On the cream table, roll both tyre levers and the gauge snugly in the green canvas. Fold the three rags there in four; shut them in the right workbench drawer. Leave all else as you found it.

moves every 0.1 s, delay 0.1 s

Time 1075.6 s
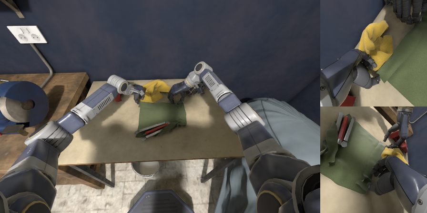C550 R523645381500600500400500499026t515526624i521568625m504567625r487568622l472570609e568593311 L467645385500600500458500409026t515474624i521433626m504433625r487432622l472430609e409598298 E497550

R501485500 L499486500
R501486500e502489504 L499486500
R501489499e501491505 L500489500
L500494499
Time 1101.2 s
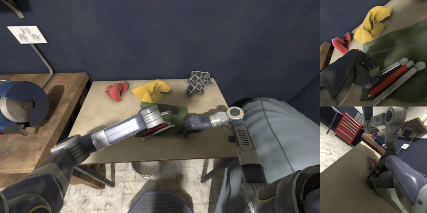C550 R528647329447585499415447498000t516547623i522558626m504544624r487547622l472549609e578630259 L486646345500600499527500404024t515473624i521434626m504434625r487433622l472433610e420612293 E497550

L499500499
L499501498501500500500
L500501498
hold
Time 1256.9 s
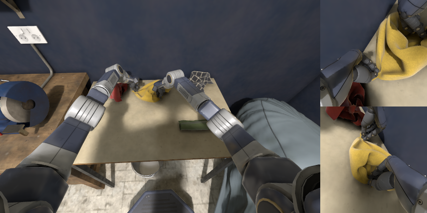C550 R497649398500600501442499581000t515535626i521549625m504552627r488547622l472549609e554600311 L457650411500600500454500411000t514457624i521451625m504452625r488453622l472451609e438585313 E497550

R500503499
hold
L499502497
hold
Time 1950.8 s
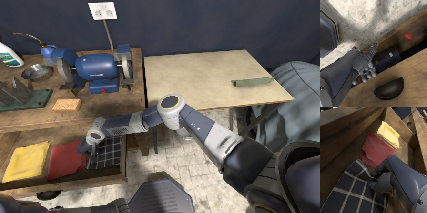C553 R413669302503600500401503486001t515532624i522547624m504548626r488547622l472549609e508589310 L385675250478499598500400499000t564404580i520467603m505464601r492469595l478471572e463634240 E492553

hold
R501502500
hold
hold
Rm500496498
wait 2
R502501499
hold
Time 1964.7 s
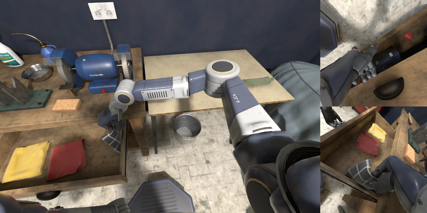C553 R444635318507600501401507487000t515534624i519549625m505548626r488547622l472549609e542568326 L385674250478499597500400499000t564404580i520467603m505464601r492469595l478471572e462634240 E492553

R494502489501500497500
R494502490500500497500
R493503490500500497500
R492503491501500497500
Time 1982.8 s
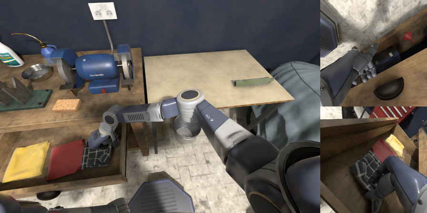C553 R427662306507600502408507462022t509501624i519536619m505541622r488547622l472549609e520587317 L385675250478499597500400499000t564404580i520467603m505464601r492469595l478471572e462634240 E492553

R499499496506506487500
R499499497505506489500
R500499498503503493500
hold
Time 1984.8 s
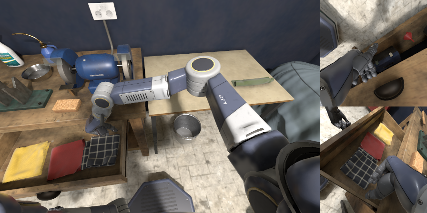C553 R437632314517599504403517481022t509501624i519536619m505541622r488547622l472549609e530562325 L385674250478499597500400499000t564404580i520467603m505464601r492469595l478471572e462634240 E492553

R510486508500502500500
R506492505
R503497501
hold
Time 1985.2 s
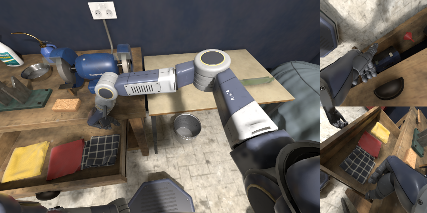C553 R440628317517599504403517483022t509501624i519536619m505541622r488547622l472549609e533560326 L385674250478499597500400499000t564404580i520467603m505464601r492469595l478471572e462634240 E492553

hold
R511495497499503502500t506515500i501511504m499514503r499513501l498509501 L501499500
R523490495499505504500t506507500i502537508m499544504r498539501l499534501 L501498501
R528488495500505505500t505496500i502556505m499550503r498541500l499539500e535490504 L501497501
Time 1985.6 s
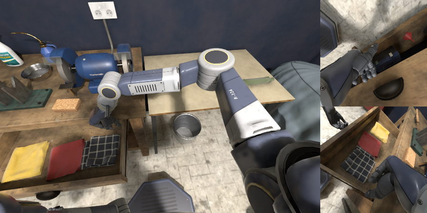C553 R446626316513599502402513488038t514510625i521558626m504568627r486571624l469569612e539560326 L385674250478499598500400499000t564404580i520467603m505464601r492469595l478471572e463634240 E492553

R527488494500505504500m500536500r501528499l500532497e532488502 L501498501e501497499
R526489494499506504500i500525498m500517499r502513498l502515496e532491500 L500499501
R526489494499506504500r502507499l502508497e532492498 L500499501
R526487494499505504500 L500498501
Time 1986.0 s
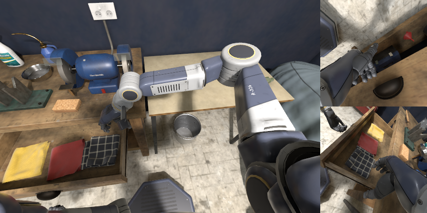C553 R457621313507600501400507496079t515500625i521594625m504594626r488593622l472592608e554555326 L384674251478499598500400499000t564404580i520467603m505465601r492469595l478471572e463633240 E492553

R527489493499505504500i500501500 L500499501
R526489494499505505500 L500498501
R527489495500506504500e534493491 L500498501
R531491495500509503500e536489488 L501498501
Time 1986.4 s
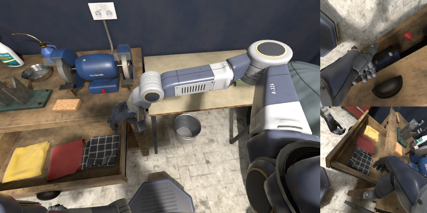C553 R467617311500600500400500504079t515500625i521594625m504594626r488594622l472596607e568553323 L384673252478500597500400500000t564404580i520467603m505465601r492469595l478471572e463633239 E492553

R535492496501511504500e540488483 L500499501
R537493497501513504500 L500499501
R538494497501513503500 L500499501
R538493496501513503500 L500499501
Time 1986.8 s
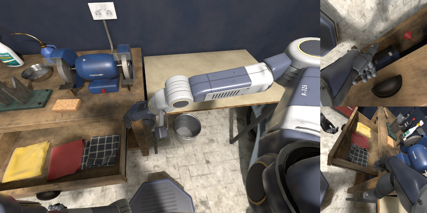C553 R482613310495600502403494522079t515500625i521594625m504594626r488594622l472596607e587549314 L384673252478499598500400499000t564404580i520467603m505465601r492469595l478471572e464633239 E492553

R537493496501513503500 L500499501
R537494497501513503500e539497464 L500499501
R537494497501513503500e538498459 L500499501
R537494496501513503500e537500453 L499499501
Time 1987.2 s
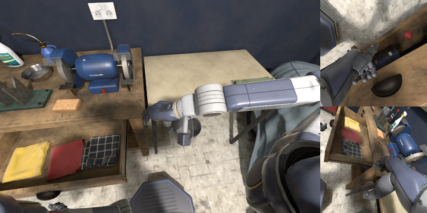C553 R499611309490599505410489541079t515500625i521594625m504594626r488594622l472596607e605549298 L384673253478499598500400499000t564404580i520467603m505465601r492469595l478471572e464633239 E492553

R537494496501513503500e534500446 L499500501
R537493496501513503500e529498439 L499500502
R533494496501512503500e523497439 L500499501
R519497498501507502500e512497462 L500499500
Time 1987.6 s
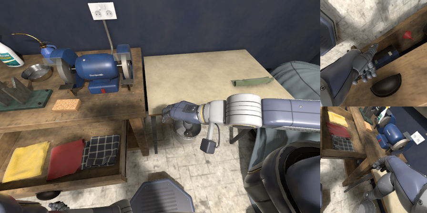C553 R514608308486599509420483558079t515500625i521594625m504594626r488594622l472596607e618548272 L384672254478499598500400499000t564404580i520467603m505465601r492469595l478471572e464633239 E492553

R506499499e502498488
hold
hold
hold
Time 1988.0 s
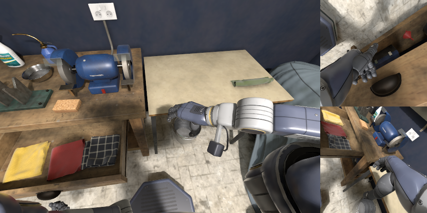C553 R516608307486598510421483559080t515500625i521594625m504594626r488594622l472596607e619548269 L384673254478499598500400499000t564404580i520467603m505465601r492469595l478471572e465633239 E492553

hold
hold
R499500499
hold
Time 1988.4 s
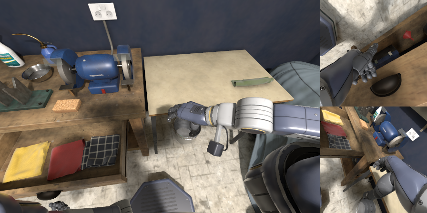C553 R515608308486598510421483559080t515500625i521594625m504594626r488594622l472596607e619548269 L384673254478499598500400499000t564404580i520467603m505465601r492469595l478471572e464633239 E492553

hold
hold
R499499499 L499500503
L499500507
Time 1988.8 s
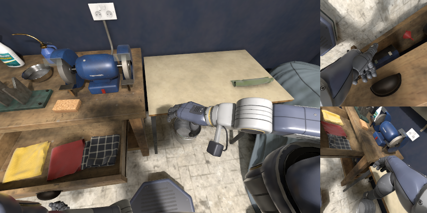C553 R515608307486598510421483559080t515500625i521594625m504594626r488594622l472596607e618548269 L384673255478499598500400499000t564404580i520467603m505465601r492469595l478471572e465633239 E492553

L499500509
R500500499 L498500509
L498499509
L498499509
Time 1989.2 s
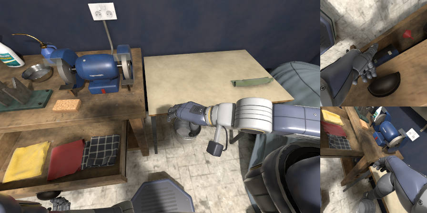C553 R515608307486598510421483559080t515500625i521594625m504594626r488594622l472596607e618548269 L383672260478499598500400499000t564404580i520467603m505465601r492469595l478471572e466632238 E492553

L499499508
L498500508
L498500510
L498500511
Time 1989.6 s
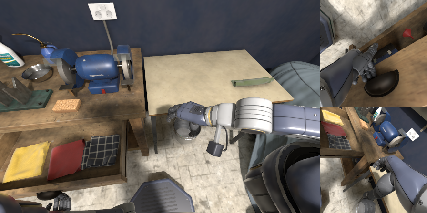C553 R515608307486598510421483559080t515500625i521594625m504594626r488594622l472596607e618548269 L382673263478500597500400500000t564404580i520467603m505466599r492469595l478471572e468632238 E492553

L498498515m500498503
L497498518m500497505
L497498519m500496505
L497498519m500496506
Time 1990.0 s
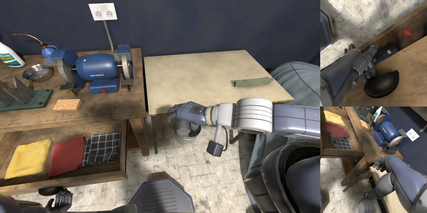C553 R515608308486598510421483559080t515500625i521594625m504594626r488594622l472596607e618548270 L382673268478500597500400500000t564404580i520467603m506465599r492469595l478471572e469632237 E492553

L496499521m500495506
L496499524
L496499525m499495506
L496499525
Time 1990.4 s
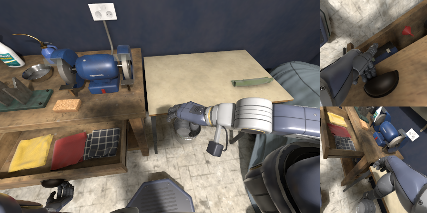C553 R515608308486598510421482559080t515500625i521594625m504594626r488594622l472596607e618548270 L381673276478500597500400500000t564404580i520467603m506465599r492469595l478471572e469631236 E492553

L495499525
L495499525
L494499525
L494500524m500496505
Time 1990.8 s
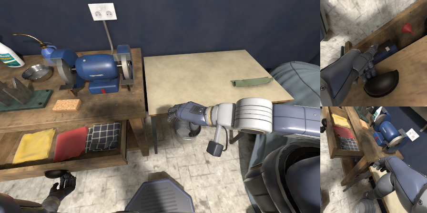C553 R515608308486598510421482559080t515500625i521594625m504594626r488594622l472596607e618548270 L379673286478500598500400500000t564404580i520467603m505465600r492469595l478471572e468632235 E492553

L494500524
L494499524
L494499525m500496505
L494499525
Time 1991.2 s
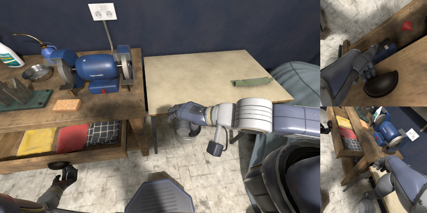C553 R515608308486598510421482559080t515500625i521594625m504594626r488594622l472596607e618548270 L378673294478500598500400500000t564404580i520467603m505465600r492469595l478471572e466632233 E492553

L494499524
L494499524m500497505
L494499525
L495499525
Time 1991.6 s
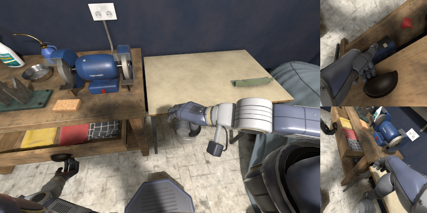C553 R515608308486598510421482559080t515500625i521594625m504594626r488594622l472596607e618548270 L377673302478500598500400500000t564404580i520467603m506465600r492469595l478471572e463633233 E492553

L494499524
L494499524m500496505
L494499524
L494499524m499495506
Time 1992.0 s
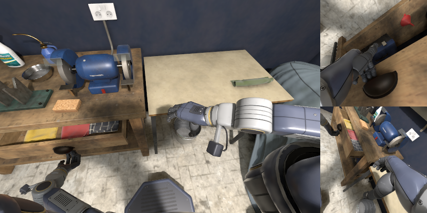C553 R515608308486598510421482559080t515500625i521594625m504594626r488594622l472596607e618548270 L376673311478500598500400500000t564404580i520467603m506465600r492469595l478471572e459634233 E492553

L494499524
L494499523m499494506
L495499521
L496499517
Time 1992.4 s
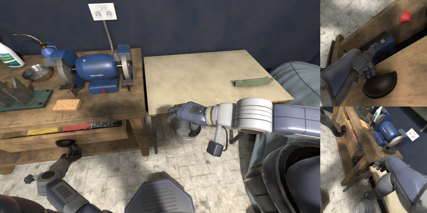C553 R515608308486598510421482559080t515500625i521594625m504594626r488594622l472596607e618548270 L374673320478500598500400500000t564404580i520467603m505464601r492469595l478471572e454635233 E492553

L496499515
L496499515m500497503
L496499515m500497504
L496499514
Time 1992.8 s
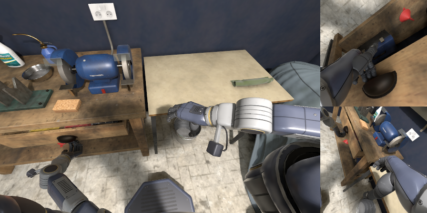C553 R515608307486598510421483559080t515500625i521594625m504594626r488594622l472596607e618548270 L374673324478500598500400500000t564404580i520467603m506465600r492469595l478471572e451636234 E492553

L497499511
hold
Lm500498503
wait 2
L498499505
L497499507
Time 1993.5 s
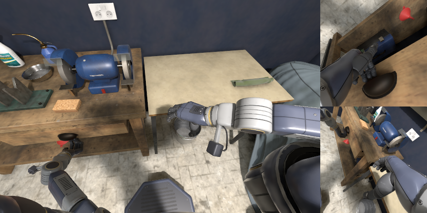C553 R515608307486598510421483559080t515500625i521594625m504594626r488594622l472596607e618548269 L374673326478500598500400500000t564404580i520467603m506465600r492469595l478471572e450636234 E492553

L497498509m499498502
L497498510
L496498510
L496497509
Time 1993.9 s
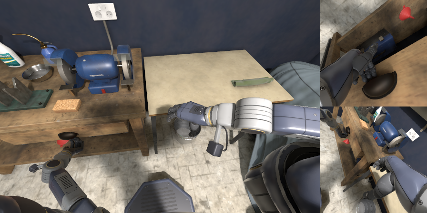C553 R515608307486598510421483559080t515500625i521594625m504594626r488594622l472596607e618548270 L373673328478500598500400500000t564404580i520467603m505466598r492469595l478471572e448636235 E492553

L496497509
L496497509m500499502
L496497510
L496497510
